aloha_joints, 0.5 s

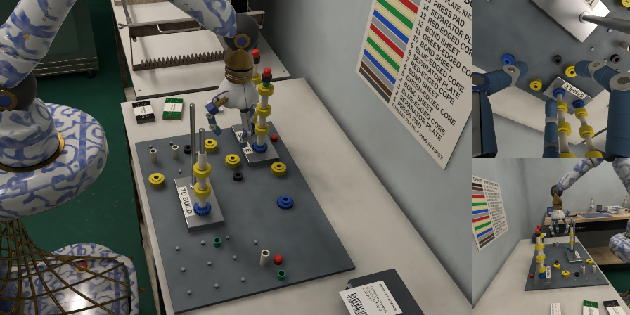R joints 0 29 -9 98 5 54 -111, 531 -58 211, 0 -1 -100, -18 98 0, 64, tips 0 -40 146, 35 20 147, -34 20 147. Torso joints 509. Base. Camera 313 -898 913, 19 72 -67, 97 -22 4
[0.003, 0.506, -0.153, 1.710, 0.085, 0.934, -1.938, 0.45, 0.000, -0.040, 0.146, 0.035, 0.020, 0.147, -0.034, 0.020, 0.147, 0.509, 0.000, 0.000, 0.000]

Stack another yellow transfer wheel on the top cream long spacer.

[-0.074, 0.698, -0.029, 1.709, 0.027, 0.735, -2.063, 0.45, 0.000, -0.040, 0.146, 0.035, 0.020, 0.147, -0.034, 0.019, 0.147, 0.509, 0.000, 0.000, 0.000]
